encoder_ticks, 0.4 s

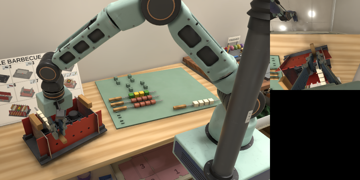R joints -64 38 -3 89 -7 46 50, 335 494 993, 16 4 -99, -27 96 0, 13. Torso joints 420. Base. Camera -366 534 1575, 76 -37 -53, -43 -90 1
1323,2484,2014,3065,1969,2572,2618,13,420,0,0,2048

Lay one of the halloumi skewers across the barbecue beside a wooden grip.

1313,2491,2007,3082,1960,2541,2632,0,420,0,0,2048
